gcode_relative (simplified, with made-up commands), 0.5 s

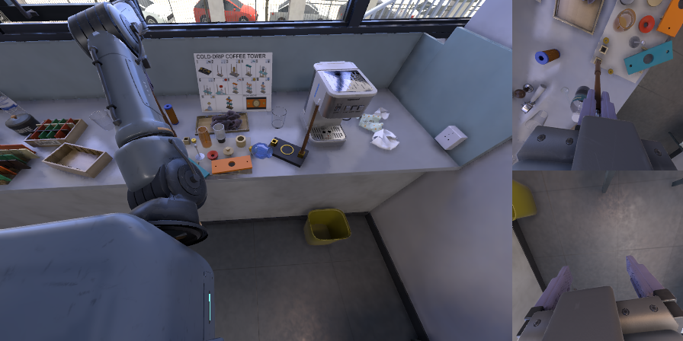R 530 -256 947, 0 0 -100, 0 -100 0, 94. L -169 855 1319, 0 0 -100, 15 -99 0, 11. Base. Head 81 55. Camera 172 71 1717, 9 57 -82, 99 -16 0

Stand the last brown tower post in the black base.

T2 G91 G1 X43.7 Y-57.2 Z65.5 A-0.2 B0.0 C7.1 S0.1
